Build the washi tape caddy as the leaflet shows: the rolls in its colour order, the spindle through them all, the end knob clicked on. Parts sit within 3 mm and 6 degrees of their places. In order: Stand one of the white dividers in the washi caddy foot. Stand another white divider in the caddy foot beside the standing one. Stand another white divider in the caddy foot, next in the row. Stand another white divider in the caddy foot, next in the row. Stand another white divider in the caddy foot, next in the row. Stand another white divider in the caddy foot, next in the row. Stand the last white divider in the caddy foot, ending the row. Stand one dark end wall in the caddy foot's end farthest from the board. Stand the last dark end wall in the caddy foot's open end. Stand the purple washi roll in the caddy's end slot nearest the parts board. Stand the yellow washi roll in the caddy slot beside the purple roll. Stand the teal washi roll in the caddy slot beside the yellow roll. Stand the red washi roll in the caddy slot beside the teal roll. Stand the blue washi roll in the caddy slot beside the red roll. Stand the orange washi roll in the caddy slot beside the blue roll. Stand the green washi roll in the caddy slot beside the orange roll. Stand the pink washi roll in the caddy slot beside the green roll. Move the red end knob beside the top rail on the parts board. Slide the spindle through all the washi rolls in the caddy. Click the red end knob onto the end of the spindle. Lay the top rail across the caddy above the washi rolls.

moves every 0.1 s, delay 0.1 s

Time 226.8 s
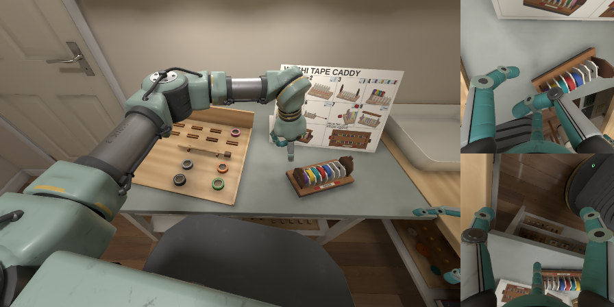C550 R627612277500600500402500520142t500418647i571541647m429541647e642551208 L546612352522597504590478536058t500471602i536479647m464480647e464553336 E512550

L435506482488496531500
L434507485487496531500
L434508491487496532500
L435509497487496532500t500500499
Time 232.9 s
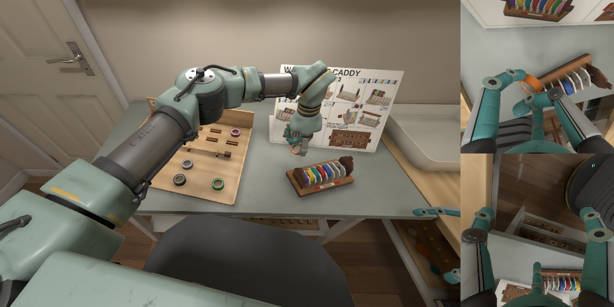C550 R627611277500600500402500520142t500418647i571541647m429541647e642551208 L561612355520598504592480533043t500472603i526485648m472487648e482549330 E512550

L555487466509504476500
L554489465509504477500
L546498468507503480500
L537506474506502484500
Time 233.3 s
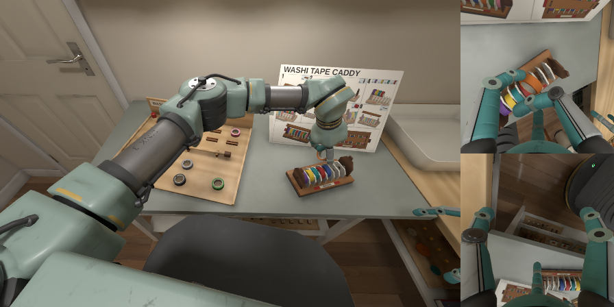C550 R627611277500600500402500520142t500418647i571541647m429541647e641551208 L580609345543589513585455526043t500472603i526485648m472487648e484553329 E512550

L522508483
L511505491502501494500
hold
hold
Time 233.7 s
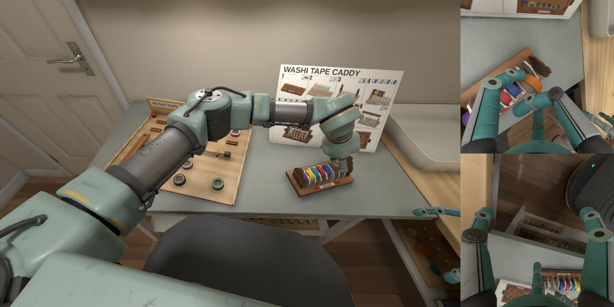C550 R627612277500600500402500520142t500418647i571541647m429541647e641551208 L588611340553583516580445523043t500472603i526485648m472487648e486559328 E512550

hold
hold
hold
hold
hold
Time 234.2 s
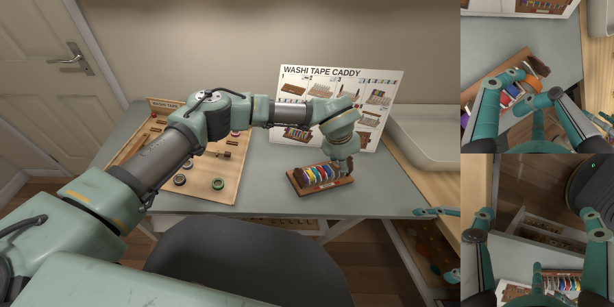C550 R627611277500600500402500520142t500418647i571541647m429541647e641551208 L588611340554583516580444523043t500472603i526485648m472487648e486559328 E512550

L497500500500501500500
L496502501499503501500
L496506501
L497508500
hold
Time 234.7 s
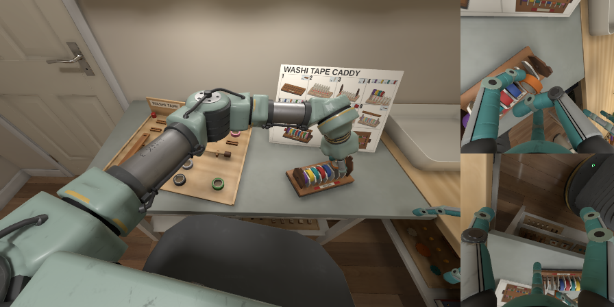C550 R627611277500600500402500520142t500418647i571541647m429541647e641551208 L588612341554583514581445521043t500472603i526485648m472487648e485560328 E512550

hold
hold
hold
L501499500
L504499500
